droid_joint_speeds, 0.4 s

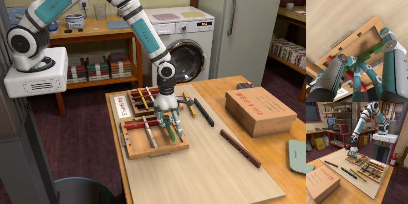R joints 20 44 105 -2 30 162, 545 -180 78, 0 -2 -100, -100 0 0, 6, tips 0 -11 146, 89 -29 145, 6 9 145, -6 9 146, -99 -33 140. Torso joints 784. Base. Camera 277 -1018 710, 21 83 -51, 97 -25 -1

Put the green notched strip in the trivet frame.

[0.01, 0.06, -0.07, 0.01, 0.08, -0.04, 0.94, 0.000, 0.000, 0.000, 0.000, 0.000, 0.000, 0.000, 0.000, 0.000, 0.000, 0.000, 0.000, 0.000, 0.000, 0.000, 0.000, 0.000, 0.000, 0.000]
